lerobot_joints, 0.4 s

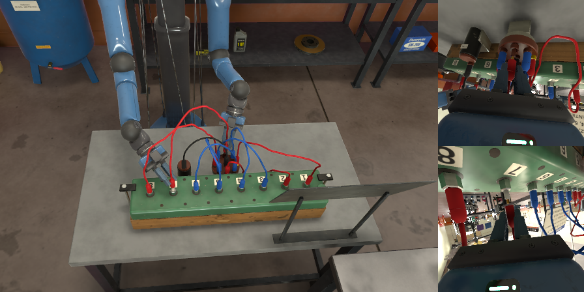R joints -13 36 53 47 -40 -53, 767 48 1015, 63 63 -45, -69 72 3, 18. L joints 14 2 108 21 -76 -28, 569 258 976, 61 -20 -76, 27 96 -4, 18. Torso joints 766. Base. Camera 1398 157 2038, -61 5 -79, 2 100 5
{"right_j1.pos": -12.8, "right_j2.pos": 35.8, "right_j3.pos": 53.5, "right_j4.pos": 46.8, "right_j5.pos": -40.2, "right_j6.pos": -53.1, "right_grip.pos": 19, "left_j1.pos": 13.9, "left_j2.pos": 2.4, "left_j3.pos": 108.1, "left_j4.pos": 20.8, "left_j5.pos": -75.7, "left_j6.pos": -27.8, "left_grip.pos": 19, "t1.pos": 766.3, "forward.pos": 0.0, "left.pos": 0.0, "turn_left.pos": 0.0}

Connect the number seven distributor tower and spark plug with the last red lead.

{"right_j1.pos": -12.5, "right_j2.pos": 37.2, "right_j3.pos": 46.5, "right_j4.pos": 52.8, "right_j5.pos": -37.4, "right_j6.pos": -60.4, "right_grip.pos": 0, "left_j1.pos": 14.5, "left_j2.pos": 1.6, "left_j3.pos": 104.6, "left_j4.pos": 22.6, "left_j5.pos": -71.8, "left_j6.pos": -29.3, "left_grip.pos": 0, "t1.pos": 766.3, "forward.pos": 0.0, "left.pos": -0.2, "turn_left.pos": 0.0}
